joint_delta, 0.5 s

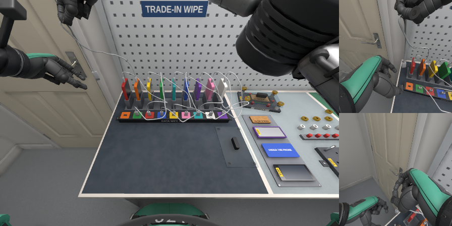R joints 112 -8 -81 51 108 -51 34, 512 281 403, -25 53 -81, 81 57 13, 0, tips 18 39 107, 19 52 108, 6 44 64, -10 42 57, -22 41 52. L joints 111 94 -93 132 71 -62 86, 458 282 263, 25 -48 -84, -86 -51 3, 26, tips 15 -19 124, 15 -75 125, 7 -44 74, -10 -40 66, -22 -39 60. Torso joints 286. Base. Head 0 43. Camera 117 0 489, 67 0 -74, 0 -100 0

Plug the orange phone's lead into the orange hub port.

Rt501504498i500496498m500500500r500500500l501500500 L500560511419667579239501t500500500i500499500m500500499r500500500l500500500 B500500500
